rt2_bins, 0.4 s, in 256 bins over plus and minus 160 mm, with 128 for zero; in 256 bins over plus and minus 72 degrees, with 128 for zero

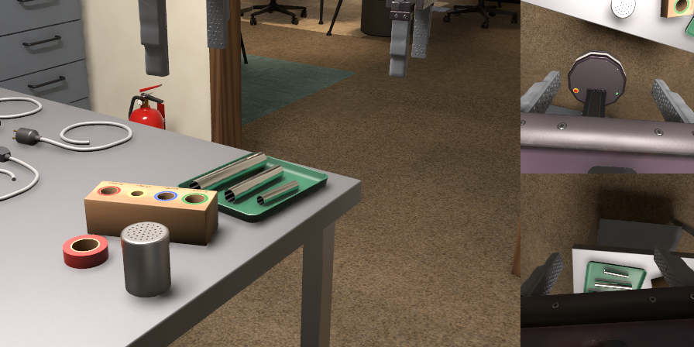R 367 -391 239, 0 2 -100, 0 100 2, 110. L 510 -47 312, 0 0 -100, 0 -100 0, 110. Camera 154 575 482, 38 -84 -39, -91 -41 0

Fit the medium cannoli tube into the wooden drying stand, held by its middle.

0 135 110 123 139 124 127 0 128 128 128 128 128 128 0
